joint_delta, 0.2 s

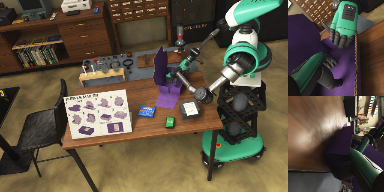R joints 55 56 -86 108 39 -20 -33, 479 -104 824, 67 -2 -74, -1 100 -4, 9, tips 14 35 124, 21 59 125, 4 58 124, -12 56 121, -27 58 109. L joints 44 30 -60 90 54 -53 -8, 489 17 818, 0 -1 -100, -57 82 -1, 50, tips 14 -14 125, 21 -79 126, 4 -78 126, -12 -80 122, -28 -82 109. Torso joints 301. Base. Camera 83 1451 2069, 32 -67 -67, -94 -33 -12

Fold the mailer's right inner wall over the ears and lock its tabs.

R511492483473517527478491t503520493i500492497m500497499r500498499l500500500 L489493495472503524482485t501481498i500499500m500502501r500500500 T499 B500500500
